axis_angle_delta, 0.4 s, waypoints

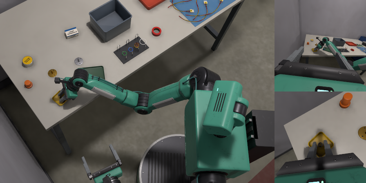R 762 -261 21, 54 18 -82, 33 -94 1, 25. L 524 97 307, 47 -87 -14, -88 -48 -1, 110. Camera 450 397 1596, -5 -42 -91, -100 -4 8

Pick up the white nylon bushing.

right position: 0.0 -0.1 1.5; rotation: -0.19 -0.65 0.74 0.7
left position: 0.0 0.0 0.0; rotation: 0.31 -0.95 -0.11 0.1
